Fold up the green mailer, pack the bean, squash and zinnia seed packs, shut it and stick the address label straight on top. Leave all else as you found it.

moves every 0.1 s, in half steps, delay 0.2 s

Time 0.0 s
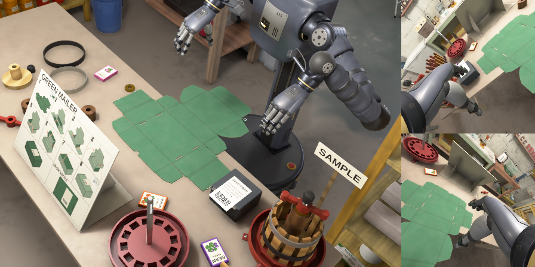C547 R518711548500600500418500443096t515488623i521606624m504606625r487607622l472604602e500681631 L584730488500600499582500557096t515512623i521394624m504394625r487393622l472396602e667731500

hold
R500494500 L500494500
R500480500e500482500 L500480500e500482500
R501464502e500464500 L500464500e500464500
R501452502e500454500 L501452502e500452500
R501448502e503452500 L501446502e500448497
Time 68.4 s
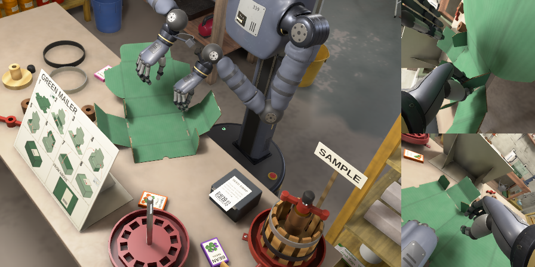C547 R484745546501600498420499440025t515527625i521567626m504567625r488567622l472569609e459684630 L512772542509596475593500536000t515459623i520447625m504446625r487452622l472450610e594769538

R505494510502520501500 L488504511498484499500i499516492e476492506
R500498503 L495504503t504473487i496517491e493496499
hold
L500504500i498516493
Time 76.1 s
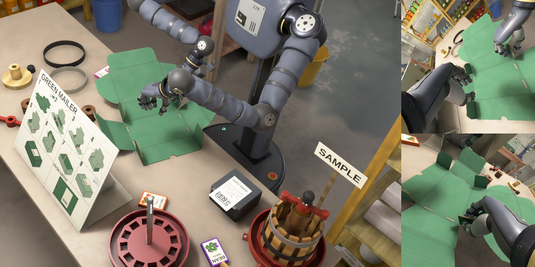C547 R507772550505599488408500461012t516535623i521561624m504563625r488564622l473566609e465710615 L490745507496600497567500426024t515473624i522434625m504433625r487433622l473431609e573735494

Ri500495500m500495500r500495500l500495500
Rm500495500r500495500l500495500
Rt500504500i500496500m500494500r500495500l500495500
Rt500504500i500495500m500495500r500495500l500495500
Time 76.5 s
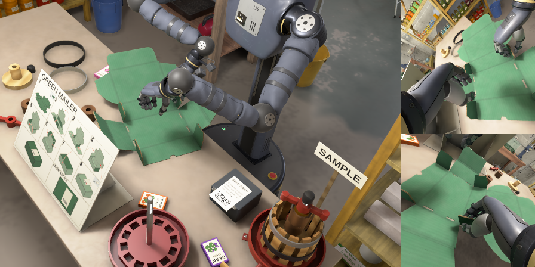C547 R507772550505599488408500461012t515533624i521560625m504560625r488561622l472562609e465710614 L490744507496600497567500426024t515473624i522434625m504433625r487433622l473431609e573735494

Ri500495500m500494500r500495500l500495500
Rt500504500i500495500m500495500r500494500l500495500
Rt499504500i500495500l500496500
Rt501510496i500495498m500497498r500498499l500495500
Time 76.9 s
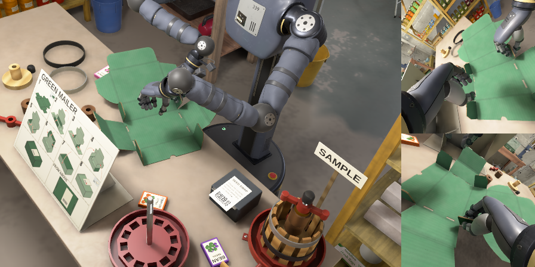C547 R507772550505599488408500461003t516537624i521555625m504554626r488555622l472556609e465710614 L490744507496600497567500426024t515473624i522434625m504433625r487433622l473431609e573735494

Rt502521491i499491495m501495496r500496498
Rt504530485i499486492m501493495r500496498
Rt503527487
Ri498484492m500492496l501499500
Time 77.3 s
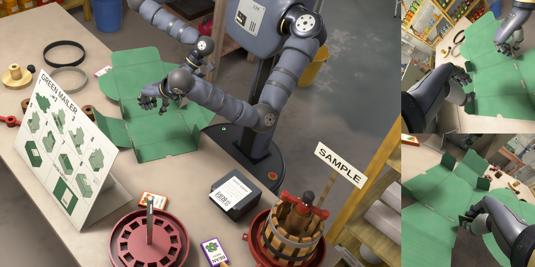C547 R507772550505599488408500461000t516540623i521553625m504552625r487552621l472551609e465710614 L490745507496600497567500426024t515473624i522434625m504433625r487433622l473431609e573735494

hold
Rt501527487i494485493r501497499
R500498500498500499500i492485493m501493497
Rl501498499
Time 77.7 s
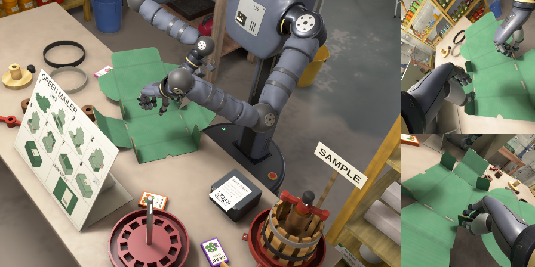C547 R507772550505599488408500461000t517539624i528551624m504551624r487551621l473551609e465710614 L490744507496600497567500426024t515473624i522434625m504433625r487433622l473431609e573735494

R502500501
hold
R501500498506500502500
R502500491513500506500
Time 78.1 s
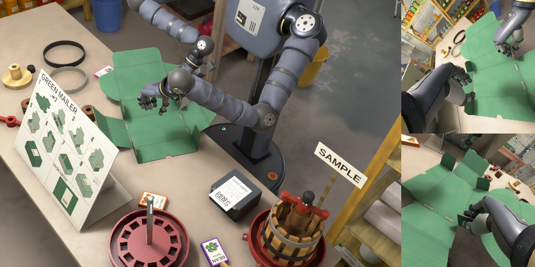C547 R507771550506599487408500461000t516540624i525552625m505552625r488551621l473549609e465710615 L490744507496600497567500426024t515473624i522434625m504433625r487433622l473431609e573735494

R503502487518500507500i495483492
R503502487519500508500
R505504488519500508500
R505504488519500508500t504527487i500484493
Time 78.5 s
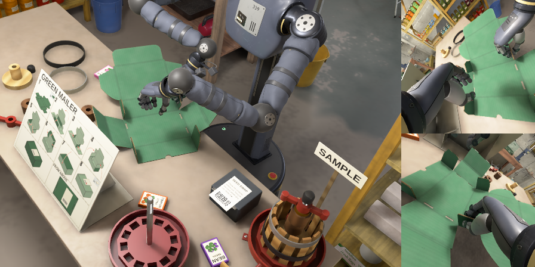C547 R507771549502600497408500461000t516540623i521553625m505552625r488551621l473549609e467709610 L490744507496600497567500426024t515473624i522434625m504433625r487433622l473431609e573735494

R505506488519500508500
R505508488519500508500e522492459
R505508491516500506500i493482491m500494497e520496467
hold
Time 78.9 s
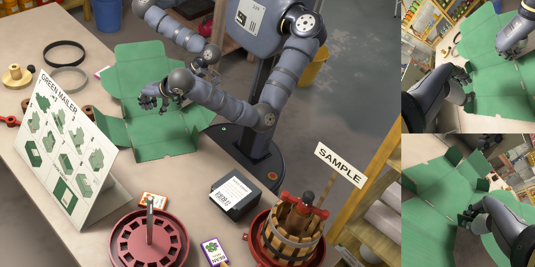C547 R508772547495599511408500461000t517539624i527552625m505551625r488550621l473549609e471709601 L490744507496600497567500426024t515473624i522434625m504433625r487433622l473431609e573735494

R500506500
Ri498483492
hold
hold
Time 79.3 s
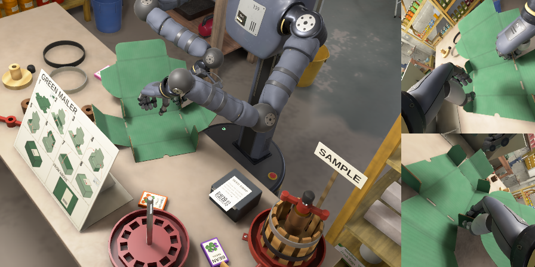C547 R508772546493598516408500461000t515540623i520553625m504551625r488550621l473549609e473708597 L490745507496600497567500426024t515473624i522434625m504433625r487433622l473431609e573734494

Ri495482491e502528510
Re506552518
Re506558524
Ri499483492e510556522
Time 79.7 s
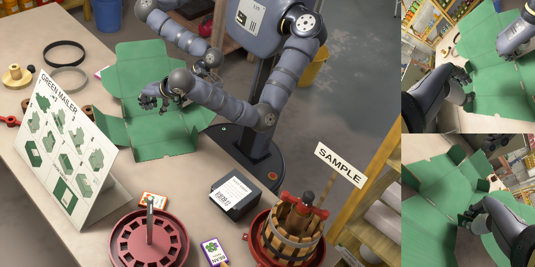C547 R509772546493598516408500461000t516540623i522553625m504551625r488550621l473549609e473710598 L490745507496600497567500426024t515473624i522434625m504433625r487433622l473431609e573735494

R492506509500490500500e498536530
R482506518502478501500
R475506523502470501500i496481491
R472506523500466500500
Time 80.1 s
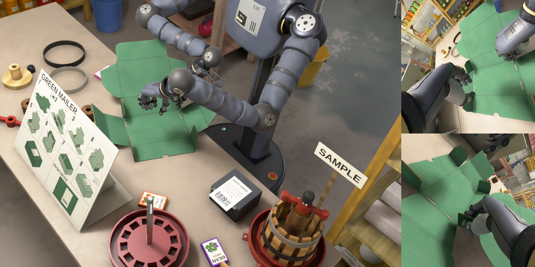C547 R508772547493598516410500456000t517540623i524553625m504551625r488549621l473549609e474720603 L490744507496600497567501426024t515473624i522434625m504433625r487433622l473431609e573735494

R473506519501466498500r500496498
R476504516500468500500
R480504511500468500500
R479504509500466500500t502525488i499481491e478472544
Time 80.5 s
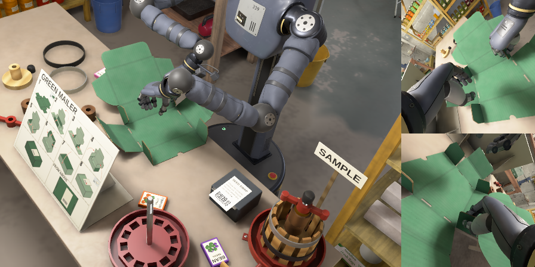C547 R502772551489598514423500436000t516541623i520554626m504551625r488549621l473549609e468715613 L490744507496600497567501426024t515473624i522434625m504433625r487433622l473431609e573735494

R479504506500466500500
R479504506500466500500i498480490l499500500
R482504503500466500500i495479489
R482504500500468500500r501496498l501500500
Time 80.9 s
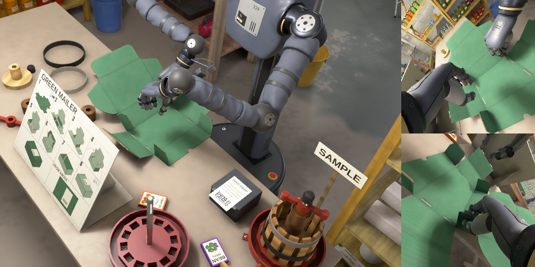C547 R498772552486598510440500420000t518541623i525554626m504551625r487549621l473549609e463710622 L490744507496600497567501426024t515473624i522434625m504433625r487433622l473431609e573735494

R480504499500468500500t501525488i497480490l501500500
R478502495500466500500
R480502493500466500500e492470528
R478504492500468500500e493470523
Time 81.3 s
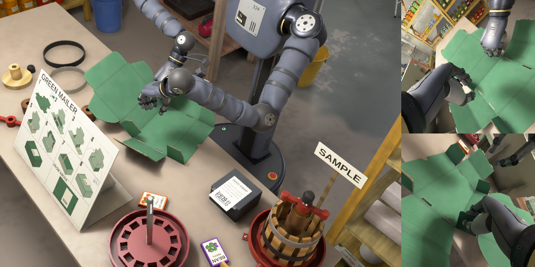C547 R494772552484598507461500408000t517541623i521554626m504551625r487548620l473549609e460706631 L490744507496600497567501426024t515473624i522434625m504433625r487433622l473431609e573735494

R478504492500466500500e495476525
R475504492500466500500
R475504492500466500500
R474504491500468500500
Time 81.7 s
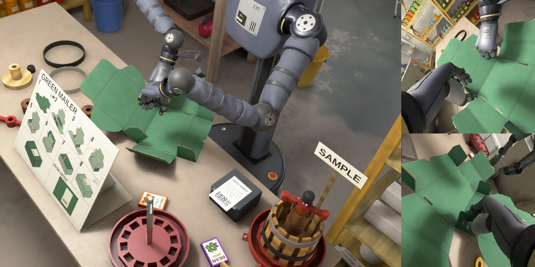C547 R490772550483598503485500401000t517541623i521555626m504551625r487548620l473549609e459700636 L490744507496600497567500426024t515473624i522434625m504433625r487433622l473431609e573735494

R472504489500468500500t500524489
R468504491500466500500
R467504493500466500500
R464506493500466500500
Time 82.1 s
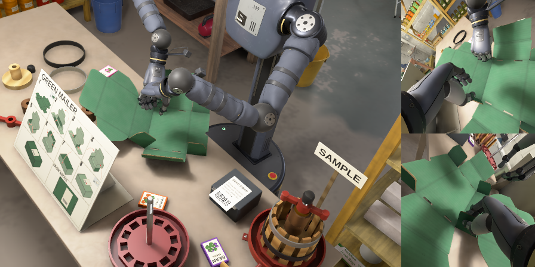C547 R484772547483599499509500400000t517541623i521555626m504551625r487548620l473549609e458694639 L490744507496600497567500426024t515473624i522434625m504433625r487433622l473431609e573735494

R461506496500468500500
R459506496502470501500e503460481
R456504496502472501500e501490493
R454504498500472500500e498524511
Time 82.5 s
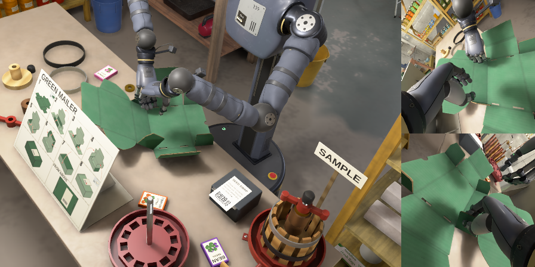C547 R477772546484599495533501406000t517541623i521555626m504551625r487548620l473549609e458685637 L490744507496600497567500426024t515473624i522434625m504433625r487433622l473431609e573735494

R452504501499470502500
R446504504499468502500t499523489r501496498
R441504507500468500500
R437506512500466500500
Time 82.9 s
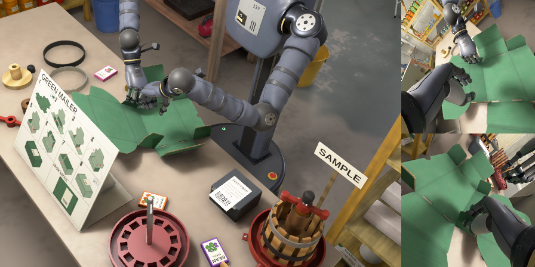C547 R468772545485599492552501415000t517541623i521555626m504551625r487549621l473549609e458687638 L490744507496600497567500426024t515473624i522434625m504433625r487433622l473431609e573734494

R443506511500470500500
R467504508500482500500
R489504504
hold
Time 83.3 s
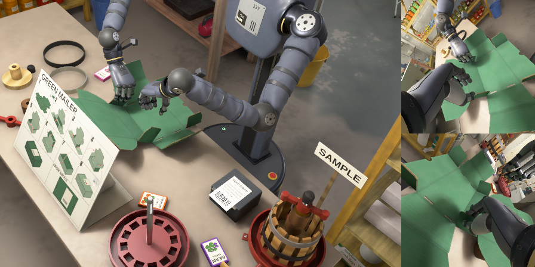C547 R456772546488599488569500428000t516541623i521554626m504551625r487548620l473549609e458697640 L490744507496600497567500426024t515473624i522434625m504433625r487433622l473431609e573734494

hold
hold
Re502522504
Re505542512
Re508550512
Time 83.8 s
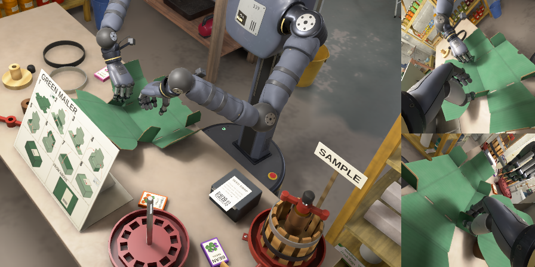C547 R456772547488599488570500429000t516541623i521554626m504551625r488548620l473549609e458698639 L490744507496600497567500426024t515473624i522434625m504433625r487433622l473431609e573734494

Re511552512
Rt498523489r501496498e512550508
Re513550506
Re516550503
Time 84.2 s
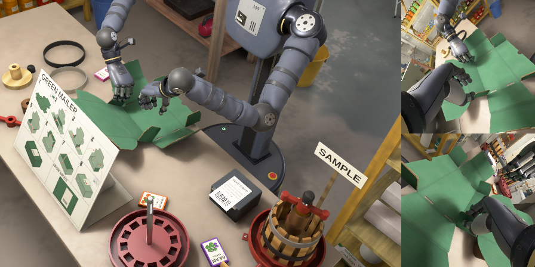C547 R456772547488599488570500429000t516541623i521554626m504551625r488548620l473549609e460707642 L490744507496600497567501426024t515473624i522434625m504433625r487433622l473431609e573734494

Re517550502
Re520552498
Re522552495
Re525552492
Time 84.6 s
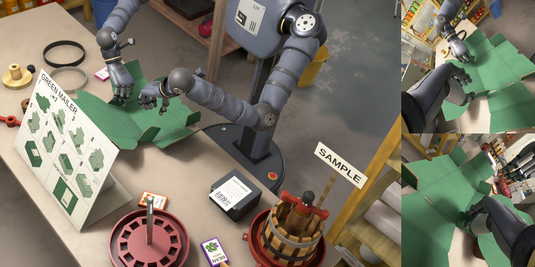C547 R456772547488599488570500429000t516541623i521554626m504551625r488548620l473549609e463717642 L490744507496600497567500426024t515473624i522434625m504433625r487433622l473431609e573734494

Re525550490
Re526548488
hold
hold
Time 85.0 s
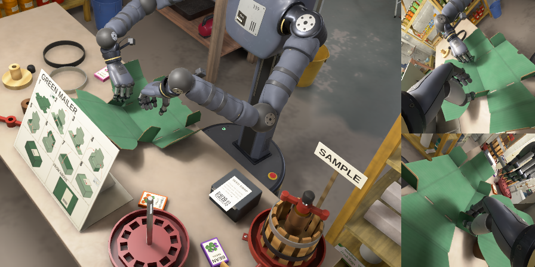C547 R456772547488599488570500429000t516541623i521554626m504551625r488548620l473549609e468728641 L490745507496600497567500426024t515473624i522434625m504433625r487433622l473431609e573735494

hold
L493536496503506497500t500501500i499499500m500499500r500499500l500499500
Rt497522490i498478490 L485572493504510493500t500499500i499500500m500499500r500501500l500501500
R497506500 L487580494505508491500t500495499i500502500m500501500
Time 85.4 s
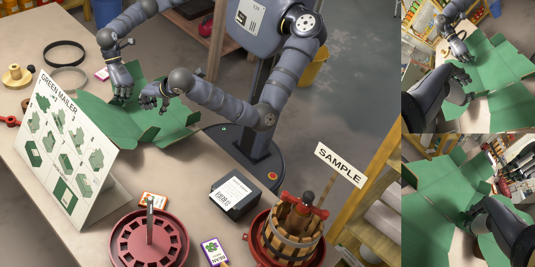C547 R456772547488599488570500429000t516541623i521554626m504551625r488548620l473549609e470731640 L490745507496600497567501426024t515473624i522434625m504433625r487433622l473431609e573735494

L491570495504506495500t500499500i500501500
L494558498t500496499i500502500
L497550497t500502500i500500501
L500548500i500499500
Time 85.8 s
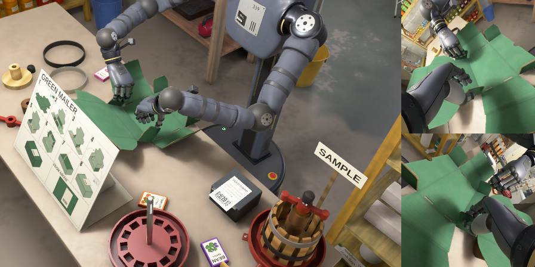C547 R456772547488599488570500429000t516541623i521554626m504551625r488548620l473549609e470731640 L487761506501600501562500422021t515470624i521434625m504434625r487433622l472432609e572737496

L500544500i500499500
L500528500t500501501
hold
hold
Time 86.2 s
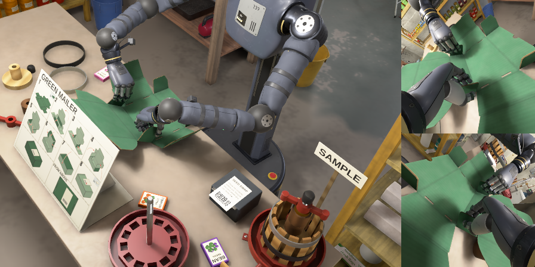C547 R456772547488599488570500429000t516541623i521554626m504551625r488548620l473549609e470731640 L487771505501600501562500422023t515472624i521434625m504434625r487433622l472432609e574740498

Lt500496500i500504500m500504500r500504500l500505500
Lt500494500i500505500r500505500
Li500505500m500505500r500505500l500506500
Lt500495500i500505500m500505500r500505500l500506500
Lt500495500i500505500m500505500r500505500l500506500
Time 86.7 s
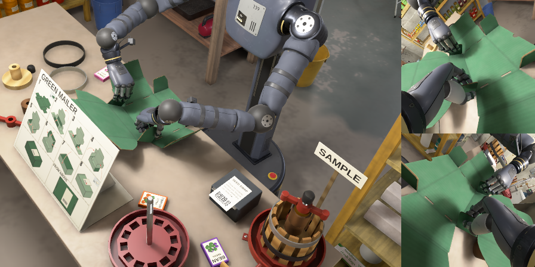C547 R456772547488599488570500429000t516541623i521554626m504551625r488548620l473549609e470731640 L487771505501600500562500422017t515469625i521437626m504437625r487437622l472436609e574741499

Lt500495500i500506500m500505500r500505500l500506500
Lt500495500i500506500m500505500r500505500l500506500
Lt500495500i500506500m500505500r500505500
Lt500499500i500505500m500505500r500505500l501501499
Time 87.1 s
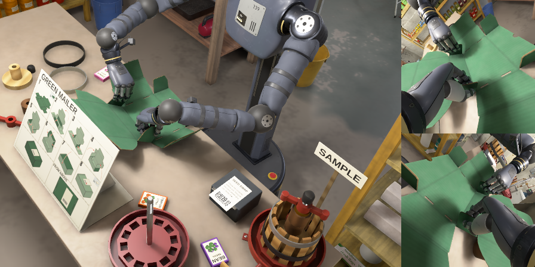C547 R456772547488599488570500429000t516541623i521554626m504551625r488548620l473549609e470731640 L487771505501600500562500422005t515463625i521443626m504443625r487443622l472443610e574741499

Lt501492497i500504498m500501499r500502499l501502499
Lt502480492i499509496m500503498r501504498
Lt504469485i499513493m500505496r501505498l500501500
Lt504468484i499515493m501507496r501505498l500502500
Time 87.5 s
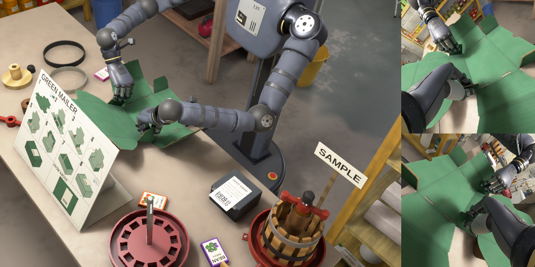C547 R456772547488599488570500429000t516541623i521554626m504551625r488548620l473549609e470731640 L487771506501600500562500422000t515463625i521448626m504447626r487446622l473446609e574741499

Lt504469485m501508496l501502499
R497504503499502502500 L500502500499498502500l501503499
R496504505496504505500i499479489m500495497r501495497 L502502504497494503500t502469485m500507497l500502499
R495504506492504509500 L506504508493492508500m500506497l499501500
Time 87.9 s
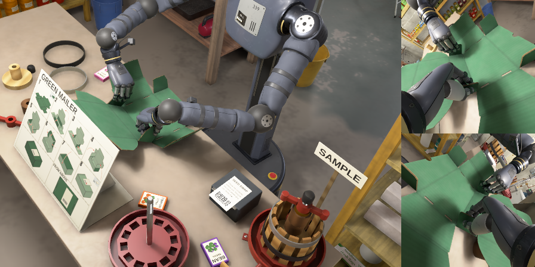C547 R456772547488599488570500429000t516541623i521554626m504551625r488548620l473549609e470731640 L487771506501600500562500421000t517460624i526449625m505447624r488446622l473446609e574741499

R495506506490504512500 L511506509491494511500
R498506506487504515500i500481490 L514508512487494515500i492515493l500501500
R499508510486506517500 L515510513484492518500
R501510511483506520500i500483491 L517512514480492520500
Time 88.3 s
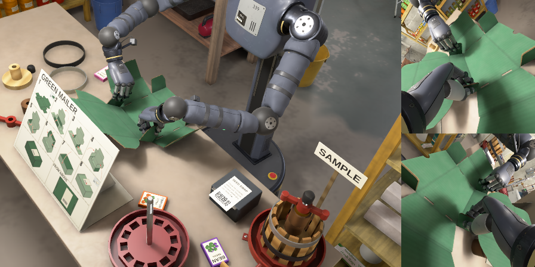C547 R455772547482597483569500427000t515540624i520552625m503551625r487549621l473549609e470732644 L488771507495600496565500424000t517461624i527450625m504447625r488447622l473446609e578744499

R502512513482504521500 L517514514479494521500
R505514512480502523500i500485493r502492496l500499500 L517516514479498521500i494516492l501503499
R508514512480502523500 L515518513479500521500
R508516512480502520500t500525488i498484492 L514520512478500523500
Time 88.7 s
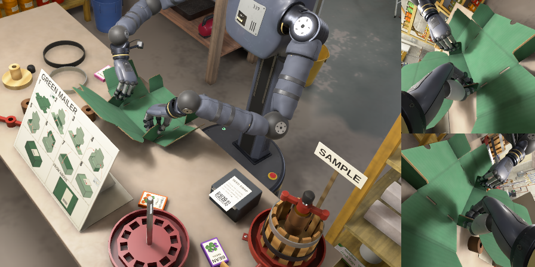C547 R455772549469591473567501426000t514539624i520551624m503551625r487550621l473550609e473735653 L491772509480596481569500427000t516461624i526450625m504447625r488446622l473446609e589749500

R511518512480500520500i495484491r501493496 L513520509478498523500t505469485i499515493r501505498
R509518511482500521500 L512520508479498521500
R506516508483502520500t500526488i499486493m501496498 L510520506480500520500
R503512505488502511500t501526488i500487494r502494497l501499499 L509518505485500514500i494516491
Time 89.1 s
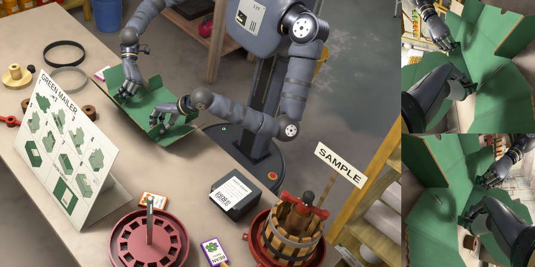C547 R457774551454579460567500425000t514538624i520550624m504551625r488550621l472549609e478738663 L493774512464587466569500427000t515460624i522449625m504447625r488446622l472446609e600754503

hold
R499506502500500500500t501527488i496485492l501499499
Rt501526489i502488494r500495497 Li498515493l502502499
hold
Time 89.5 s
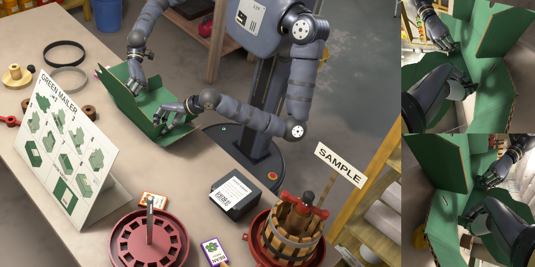C547 R458775552447571453566500425000t514538624i518550624m504551625r488551620l472550609e481740668 L494775513455578457569500427000t515460624i521449625m504447625r488446622l473447609e606756505

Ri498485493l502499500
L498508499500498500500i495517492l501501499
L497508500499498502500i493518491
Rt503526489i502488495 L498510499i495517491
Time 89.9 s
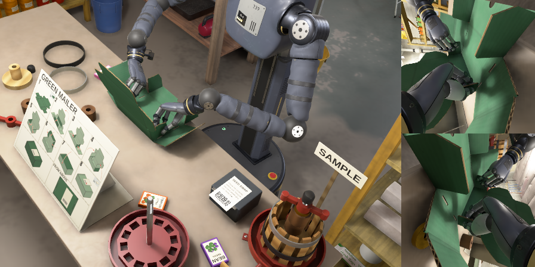C547 R458775552447570453567501425000t514538624i521551624m504551625r488551620l472550609e481739668 L494775512455578457569500427000t516460624i526449625m504447625r488447622l474447609e606756505

Rt502516494i502492497m500497499r501497498 L498510496i499515493l502501500
Rt500503499i500499499m500499500r500499500l501500500 L498510496
Rt500499500i499501500m500501500r500501500l500501500 Li497516492l501501500
Rt500498500i499502500m500503500r500502500l500502500
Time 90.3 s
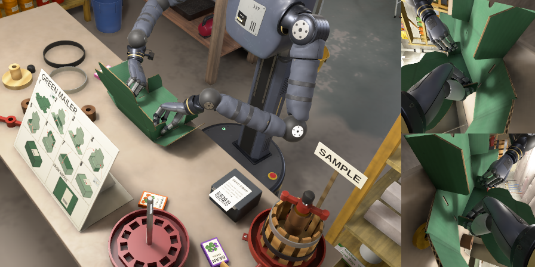C547 R458775552447570453567501425000t513538624i519551625m504552625r487551620l472550609e481739668 L494775513454577456569500428000t515460624i522448625m504447625r488447622l474446609e606757506

Rt500497500i499503500m500504500r500504500l501503500 Li496517491l500501499
Rt500495500i499507500m500508500r500508500l500511501
Rt501493500i501509501m500509500r500509501l501515500
Rt502496500i501508501r500508501l500511500 Lt506470485i500515493r500505497
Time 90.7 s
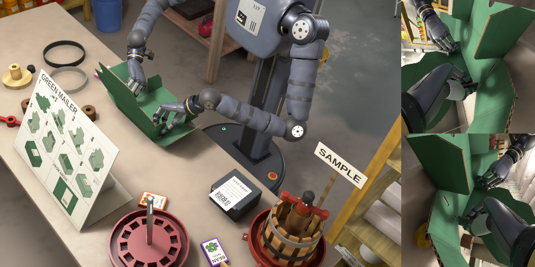C547 R458776552447571453566501425003t513535624i517553624m504554625r487554620l472552609e481739668 L494775513454577456569500428000t516460624i523448625m504447625r488447622l474446609e606757506

Ri503505501l501506499
hold
R511498509500502500500t500499500i502502500m500502500r500502500l500502500
R537494534501506498500t500499500i501502500e523504538 Lt507471486i503515494l499500500
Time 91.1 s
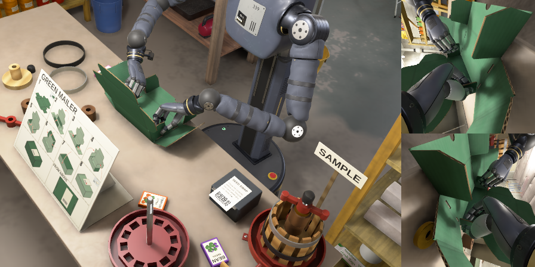C547 R458776552447571453566501425018t515530624i518562625m504563625r487563621l472565609e481740668 L494776513454578456569500428000t514459624i517447625m504447625r487447621l474447608e606757506

R558490558499508502500
R564486563488506514500i501501500 Li501517493
R553484548484502518500 Lt505472486i497520491
R527490523490500512500
